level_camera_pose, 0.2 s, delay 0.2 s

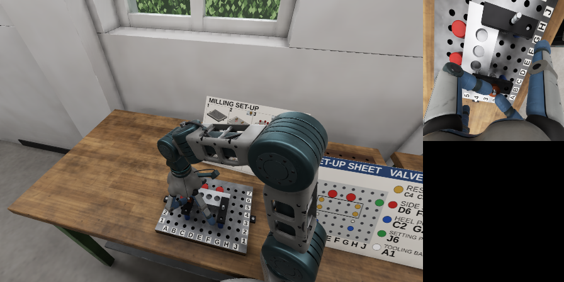R -78 606 344, 6 100 -5, -69 0 -72, 13, tips 0 -16 127, 109 0 150, 0 16 127, -97 0 156. Base. Head 14 43. Camera 1552, 0 68 73, 100 0 0
R481651336506600495431500428013t500500500i500500500m500500500r500500500 B500500500 E500500

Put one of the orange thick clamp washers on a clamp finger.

R481654336506600495431500428000t500503498m500495496 E499500
